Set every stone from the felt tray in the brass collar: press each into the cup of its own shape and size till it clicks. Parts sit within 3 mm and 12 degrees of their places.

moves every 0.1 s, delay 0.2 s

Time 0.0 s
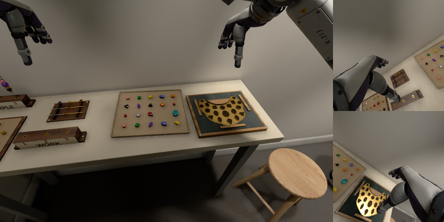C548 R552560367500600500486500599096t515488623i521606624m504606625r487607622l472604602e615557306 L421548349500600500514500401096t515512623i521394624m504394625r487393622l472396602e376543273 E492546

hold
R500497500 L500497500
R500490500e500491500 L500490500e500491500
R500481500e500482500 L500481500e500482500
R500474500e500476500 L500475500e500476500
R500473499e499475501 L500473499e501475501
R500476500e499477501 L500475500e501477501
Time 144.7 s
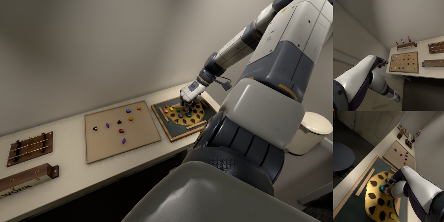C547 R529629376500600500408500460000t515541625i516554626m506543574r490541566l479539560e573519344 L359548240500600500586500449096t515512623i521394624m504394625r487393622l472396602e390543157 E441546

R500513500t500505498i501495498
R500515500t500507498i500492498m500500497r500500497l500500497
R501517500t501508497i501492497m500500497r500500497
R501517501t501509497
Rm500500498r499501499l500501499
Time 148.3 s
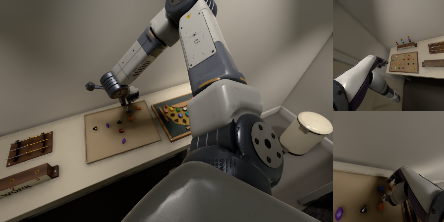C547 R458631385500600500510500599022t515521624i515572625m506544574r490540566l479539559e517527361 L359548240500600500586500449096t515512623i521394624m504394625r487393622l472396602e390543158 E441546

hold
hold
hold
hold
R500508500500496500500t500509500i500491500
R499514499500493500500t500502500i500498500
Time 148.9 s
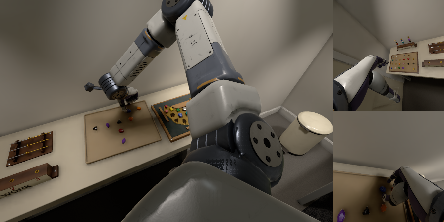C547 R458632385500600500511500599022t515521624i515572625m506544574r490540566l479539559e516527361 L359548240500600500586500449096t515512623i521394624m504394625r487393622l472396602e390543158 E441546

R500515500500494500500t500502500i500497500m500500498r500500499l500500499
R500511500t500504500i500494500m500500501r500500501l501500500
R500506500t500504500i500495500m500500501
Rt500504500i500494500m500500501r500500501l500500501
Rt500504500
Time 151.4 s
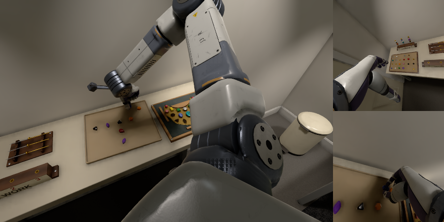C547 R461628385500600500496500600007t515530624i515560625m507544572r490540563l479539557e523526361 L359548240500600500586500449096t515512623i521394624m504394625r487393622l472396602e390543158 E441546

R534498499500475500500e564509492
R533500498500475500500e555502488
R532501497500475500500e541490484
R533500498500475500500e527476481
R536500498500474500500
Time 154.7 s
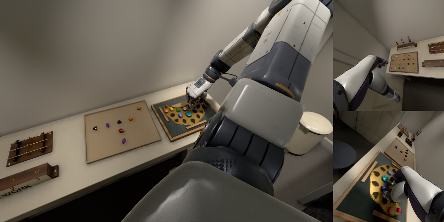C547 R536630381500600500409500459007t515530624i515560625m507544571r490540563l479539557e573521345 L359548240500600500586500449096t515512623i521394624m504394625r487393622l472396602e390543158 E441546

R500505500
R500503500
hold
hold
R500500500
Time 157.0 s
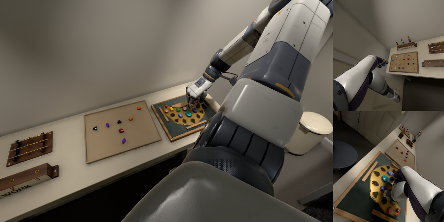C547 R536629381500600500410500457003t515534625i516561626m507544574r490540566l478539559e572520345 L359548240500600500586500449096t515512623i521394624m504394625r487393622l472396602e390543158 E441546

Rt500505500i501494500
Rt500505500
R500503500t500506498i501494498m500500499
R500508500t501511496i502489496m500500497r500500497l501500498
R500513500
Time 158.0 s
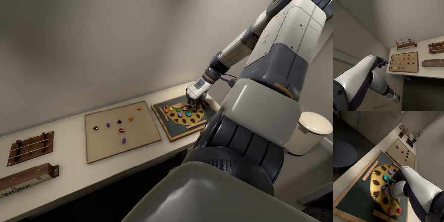C547 R536631383500600501410500457000t515541624i517551626m507544570r490540562l479539556e573522347 L359548241500600500586500449096t515512623i521394624m504394625r487393622l472396602e390544159 E441546

hold
R501513501i501493498
R501505501t501502499i500499500m500500501r500500501l500500501
R499496501t500489500i498512501m500500504r500500502l500500502
R492490502t500483500i498519500m499500506
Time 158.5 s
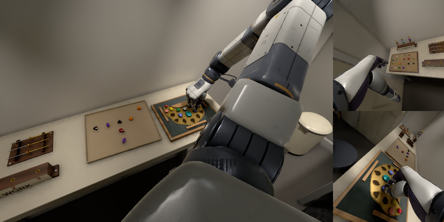C547 R536631382500600501410501457000t515541625i517552626m507544568r490541561l479540555e572522347 L359548240500600500586500449096t515512623i521394624m504394625r487393622l472396602e390543159 E441546

R482486502500501501500t500481500i498521500r500500502l500500502
R469488502500502501500t500488500i499517499r500500502l500500502
R458493504500503500500i500506499
R449498507500504500500r500500502
R443500508500504500500l500499501
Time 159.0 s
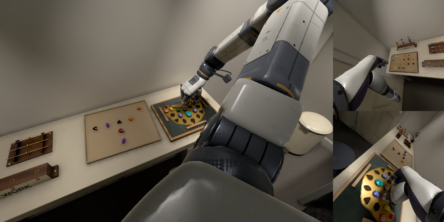C547 R527626383500600500409500459022t515522625i515574626m506544574r490541564l478540558e571519346 L359548240500600500586500449096t515512623i521394624m504394625r487393622l472396602e390543158 E441546

R440500507500504500500r500499501
R438500506500504500500
R440499507500504501500l501500500
R440500507500505501500
R445503508501504501500
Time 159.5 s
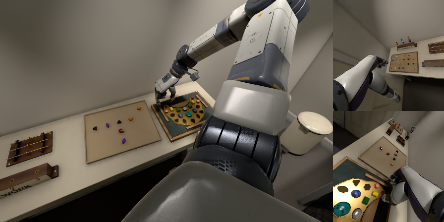C547 R499626386501600499406501465022t515521625i515573626m506544574r490540566l478539559e563524352 L359548240500600500586500449096t515512623i521394624m504394625r487393622l472396602e390543158 E441546

R452507506501503501500
R462509505501503501500
R470509504
R479508503
R487506502500501500500
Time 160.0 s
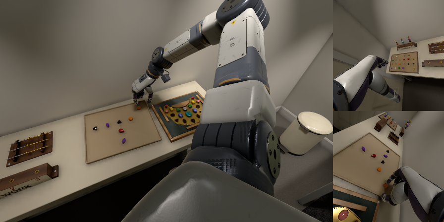C547 R475629389500600500404500471022t515521625i515573626m506544574r490540566l479539559e550531360 L359548240500600500586500449096t515512623i521394624m504394625r487393622l472396602e390543158 E441546

R493505501
R496504500
R498502500
hold
hold
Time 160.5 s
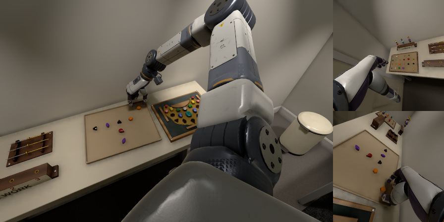C547 R469632389500600500404500472022t515521625i515573626m506544574r490540566l479539559e543533362 L359548240500600500586500449096t515512623i521394624m504394625r487393622l472396602e390543158 E441546

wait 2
R500507500t500512500i500489500
R500514500500501500500t500503499i500497499m500500499
R500515500t500504500i500495500m501500500
R500511500t500505500i500495500
Rt500503500i500496500
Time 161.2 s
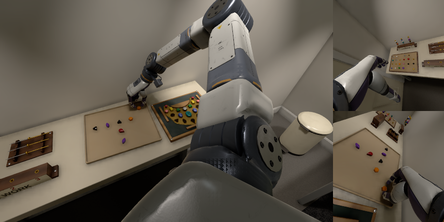C547 R469635389500600500404500473013t515527624i515567625m506544574r490540566l479539559e542535362 L359548240500600500586500449096t515512623i521394624m504394625r487393622l472396602e390543158 E441546

R500502500t500505500i500495500
Rt500502499i500496499m499500499
Rm499500498r500500499l500500499
Rt500502499i500497499r500501498
Rm500500498l500500498
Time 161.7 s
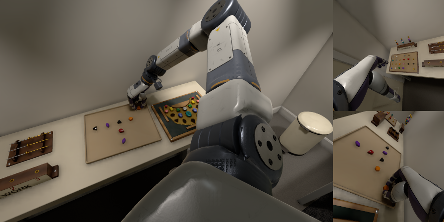C547 R469637389500600500404500473007t515531624i515562626m506544574r490540566l479539559e541536363 L359548240500600500586500449096t515512623i521394624m504394625r487393622l472396602e390543158 E441546

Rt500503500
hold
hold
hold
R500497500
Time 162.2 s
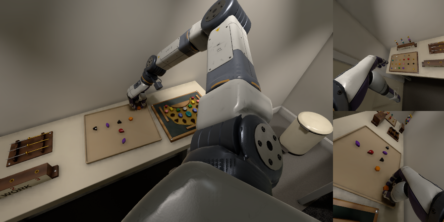C547 R469637389500600500404500473007t515531624i515561625m506544572r490541564l479539557e541537363 L359548240500600500586500449096t515512623i521394624m504394625r487393622l472396602e390543158 E441546

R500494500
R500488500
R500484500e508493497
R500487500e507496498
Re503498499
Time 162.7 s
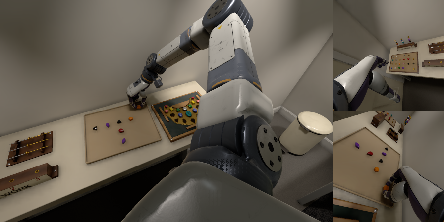C547 R469634389500600500404500473007t515531625i515561625m506544572r490541564l479539557e542535362 L359548240500600500586500449096t515512623i521394624m504394625r487393622l472396602e390543158 E441546

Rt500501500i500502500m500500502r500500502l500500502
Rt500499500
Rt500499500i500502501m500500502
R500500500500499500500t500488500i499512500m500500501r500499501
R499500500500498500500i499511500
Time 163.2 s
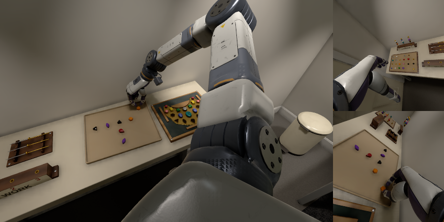C547 R469632389500600500404500473005t515533624i516561625m506544573r490541565l479539559e544534362 L359548240500600500586500449096t515512623i521394624m504394625r487393622l472396602e390543157 E441546

R499500500500497500500
R499500500500497500500
R499500500500497500500
hold
R500501500
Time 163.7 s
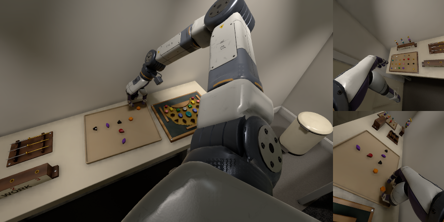C547 R469632389500600500405500469022t515521624i515572625m506544574r491540566l479539559e543534362 L359548240500600500586500449096t515512623i521394624m504394625r487393622l472396602e390543157 E441546

hold
hold
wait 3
R500507500t500511500i500489500
R499513500t500503500i500498500r500500499
R500515500t500504500i500497500r499500500
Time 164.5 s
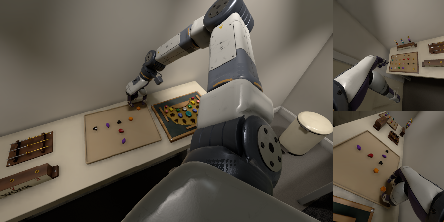C547 R469632389500600500405500468021t515521624i515572625m506544574r491540566l479539559e543535362 L359548240500600500586500449096t515512623i521394624m504394625r487393622l472396602e390543158 E441546

R499511500t500504500i500495500
R500506500t500504500i500496500
Rt500504500i500495500
hold
Ri500497500m500500499r500501499l500500499
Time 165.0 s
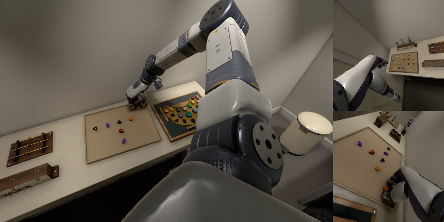C547 R469637389500600500405500468009t515530624i515564625m506544574r490540566l479539559e541538363 L359548240500600500586500449096t515512623i521394624m504394625r487393622l472396602e390543157 E441546

Rt500502499i500497499m500500498r500501498
Rl500500498
Ri500497499m500500498r500500498
hold
Rt500503500
Rl501500500
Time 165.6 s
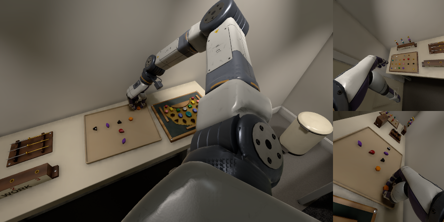C547 R469637389500600500405500468007t515530624i515561625m506544571r490540563l478539557e541538363 L359548240500600500586500449096t515512623i521394624m504394625r487393622l472396602e390543158 E441546

R500497500
R500493500
R500487500
R500483500
R500487500
hold
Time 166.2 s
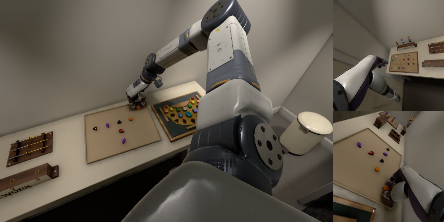C547 R469635389500600500405500468007t515531624i515561625m506544571r490540563l479540557e542536363 L359548240500600500586500449096t515512623i521394624m504394625r487393622l472396602e390543157 E441546

hold
hold
hold
R509494500500502500500
R520488500500504500500
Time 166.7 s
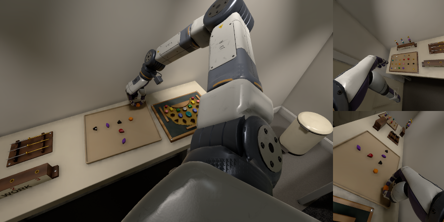C547 R469632389500600500405500468007t515531624i515561625m506544571r490540563l479540557e543534362 L359548240500600500586500449096t515512623i521394624m504394625r487393622l472396602e390543157 E441546

R534485499500506500500e533487488
R544488499500507500500e534483485
R552493499500509500500e535484483
R555497499500510500500e533483481
R559500499500510500500
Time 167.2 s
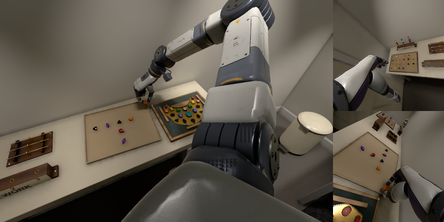C547 R481627389500600500403500475007t515531624i515561625m506544571r490540563l479540557e554530358 L359548240500600500586500449096t515512623i521394624m504394625r487393622l472396602e390543158 E441546

R563500500500511499500
R566501500499511499500
R566501500499511499500
R561501500500511499500
R554500499500510499500
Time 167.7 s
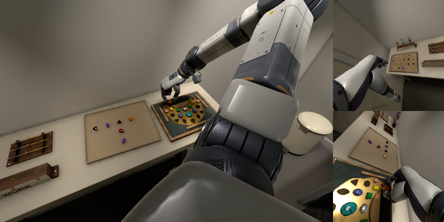C547 R511626389500600500400500493007t515531624i515561625m506544571r490540563l479540557e569521348 L359548240500600500586500449096t515512623i521394624m504394625r487393622l472396602e390543158 E441546

R544502499500507500500
R535504500500506500500
R525506500500504499500
R517506500500503499500
R510505500
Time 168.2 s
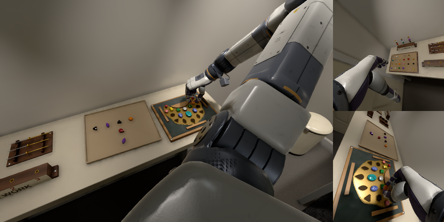C547 R536627389499600500400499508007t515531624i515561625m506544571r490540563l479540557e578518340 L359548240500600500586500449096t515512623i521394624m504394625r487393622l472396602e390543158 E441546

R506505500
hold
hold
hold
hold
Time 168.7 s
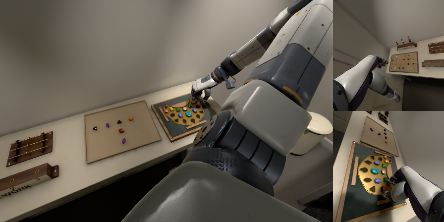C547 R541629389500600500401500511007t515531624i515561625m506544571r490540563l479540557e579519339 L359548240500600500586500449096t515512623i521394624m504394625r487393622l472396602e390543158 E441546

hold
R500503500500499500500
R500506500500498500500
R500507500
R500507500
R500506500
R500505500
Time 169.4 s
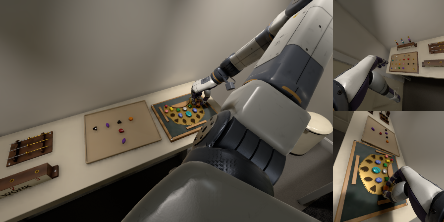C547 R541631389500600500400500509007t515531624i515561625m506544571r490540563l479540557e579521340 L359548240500600500586500449096t515512623i521394624m504394625r487393622l472396602e390543158 E441546

hold
hold
hold
Rt500501500i500499500
R500500500t500501500i500501500
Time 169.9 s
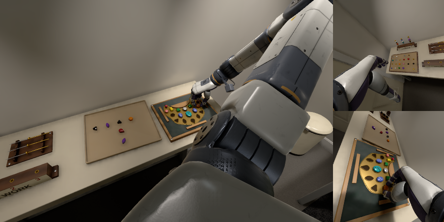C547 R541633389500600500400500509007t515531624i515561625m506544571r490540563l479540557e579522341 L359548240500600500586500449096t515512623i521394624m504394625r487393622l472396602e390543158 E441546

Rt500498500i500502500
R500498500t500497500i500503500
R500494500
R500490500m500500501r500500501l500500501
R500491500m500500502r500500502
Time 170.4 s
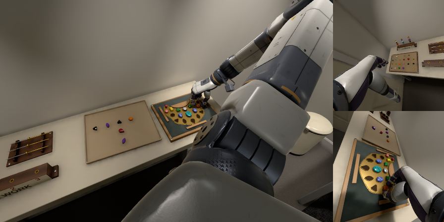C547 R541632389500600500400500509010t515529625i516563625m506544571r490540563l479540557e579522341 L359548240500600500586500449096t515512623i521394624m504394625r487393622l472396602e390543158 E441546

R500494500i499501500l500500502
Rm500500502
Rr500500501
hold
hold
Rt500506500i500495500
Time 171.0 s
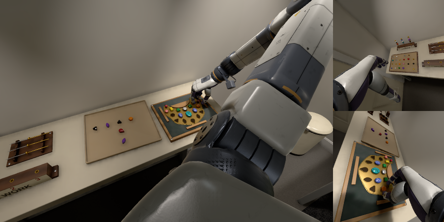C547 R541629389500600500400500509012t515528625i515565625m506544574r490540566l478539559e579520339 L359548240500600500586500449096t515512623i521394624m504394625r487393622l472396602e390543157 E441546

hold
Rt500506500i501495500
Rt500505500i501494500
Rt500505500i501495500
Rt500505500i500494500
Rt500505500i500494500
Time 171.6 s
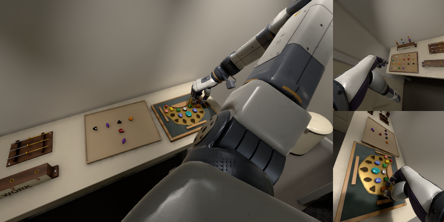C547 R541629389500600500400500509002t515534625i516559626m506544574r490540566l478539559e579520339 L359548240500600500586500449096t515512623i521394624m504394625r487393622l472396602e390543158 E441546

Rt500505500
R500503500t500504499i501495499
R500508500t501509497i502491497m500500498r500500498l501500499
R500513500m500500497r500500497l501500497
R501514500t501505498i501494498m500500497
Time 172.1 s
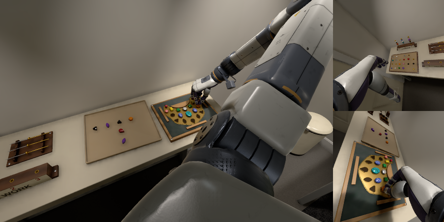C547 R541629389500600500400500509000t515540625i516553626m506544574r490540566l478539559e579520340 L359548240500600500586500449096t515512623i521394624m504394625r487393622l472396602e390543158 E441546

R501516499t501510497i501490497m500500497r500500497
R500515500t501508498i501492497m500500497r500500497l500500498
Rt501508498m500500497r500501498
Rl500501499
hold
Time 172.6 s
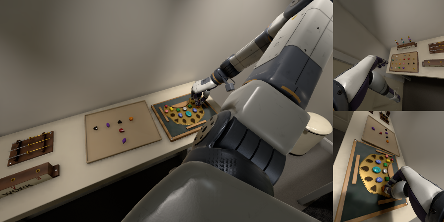C547 R541631390500600501400500510000t515541624i517551625m506544570r490540562l479540556e580522342 L359548241500600500586500449096t515512623i521394624m504394625r487393622l472396602e390544159 E441546

R500514500t501508498
R500505500t501501499i500500499m500500502r500500501l500500501
R499496500t500489500i498514502m500499504r500499503l500500502
R492490499499497500500t501481500i498520500m500500506r500498503
R483485496499493500500t500483500i498521501r500499503l500500502
R469487492500489500500t500489500i499516499r500500502l500500502
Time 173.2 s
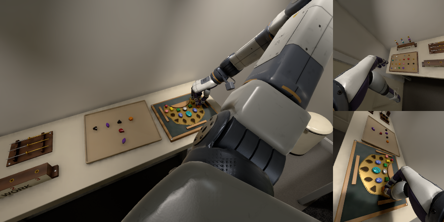C547 R541630389500600500400500509000t515536624i516554626m506543571r490540563l478540556e579520340 L359548240500600500586500449096t515512623i521394624m504394625r487393622l472396602e390543157 E441546

R459493491500486500500i500506499
R448498490500482500500i500501499r500501502
R443501489500480500500l501499501
R440501487500479501500r500500501
R440500487500479501500
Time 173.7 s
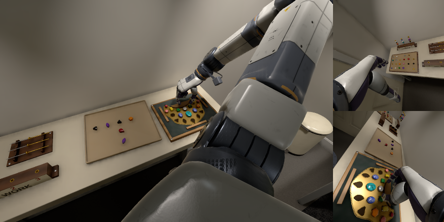C547 R522626385500600500401500485022t515521624i515572626m506544574r490540566l478540559e574518343 L359548240500600500586500449096t515512623i521394624m504394625r487393622l472396602e390543158 E441546

R440499487500479500500e481523521
R440500487500479500500e484532521
R450500490500483501500e487533518
R460500492500486501500
R465498493500488501500
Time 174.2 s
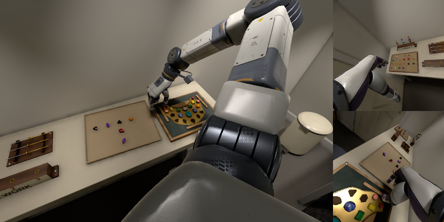C547 R492626378501600500413501451022t515521624i515572625m506544574r490540566l479539559e564528354 L359548240500600500586500449096t515512623i521394624m504394625r487393622l472396602e390543158 E441546

R466500493500489501500e473508512
R464503494500488501500e457492512
R462507492500487500500e449488511
R465509492500488500500e452494509
R472509493500491501500
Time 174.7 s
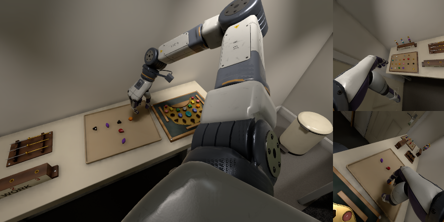C547 R474627375500600500425500433022t515521624i515572625m506544574r490540566l479539559e551535360 L359548240500600500586500449096t515512623i521394624m504394625r487393622l472396602e390543158 E441546

R480508496500493501500
R487507497500495501500
R493505498
R496503499
hold
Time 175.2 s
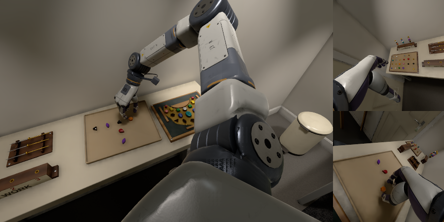C547 R463631372500600500435500424022t515521624i515572625m506544574r490540566l479539559e533535363 L359548240500600500586500449096t515512623i521394624m504394625r487393622l472396602e390543158 E441546

R500501500
hold
hold
hold
R500507500t500511500i500489500
R501514500t500503500i500497500m500500499r500500499
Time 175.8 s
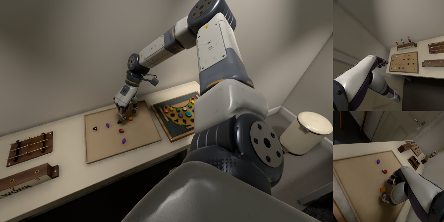C547 R462632372500600500435500424022t515521624i515572625m506544574r490540566l479539559e532535363 L359548240500600500586500449096t515512623i521394624m504394625r487393622l472396602e390543158 E441546

R501515500t500504500i500496500m500499500
R500511501t500505500i500495500
R500506500t500505500m500500501
R500502500t500505500
Rt500503499i500496499m500500499
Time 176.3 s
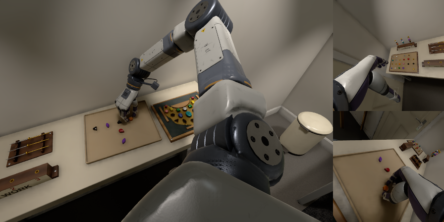C547 R462637372500600500435500424012t515527625i515566626m507543574r490540566l479539559e531538364 L359548240500600500586500449096t515512623i521394624m504394625r487393622l472396602e390543157 E441546

Rt500502500i500499500m499500500
Ri500499499
Rt500502500m500500501
hold
Rt500503499
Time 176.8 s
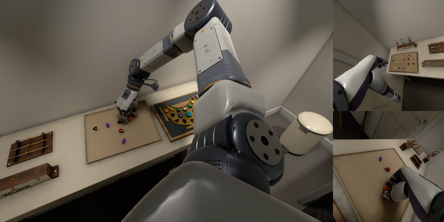C547 R462637372500600500435500424007t515531625i515562626m506544574r490540566l479539559e531538364 L359548240500600500586500449096t515512623i521394624m504394625r487393622l472396602e390543158 E441546

Ri500498500
R500500500
R500497500
R500494500
R500487500
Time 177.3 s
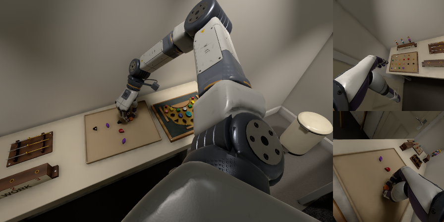C547 R462637372500600500435500424006t515532624i515562626m506544575r490540566l479539559e531538364 L359548240500600500586500449096t515512623i521394624m504394625r487393622l472396602e390543158 E441546

R500483500t501503499i501497499
R500487500
hold
Ri500497499
hold
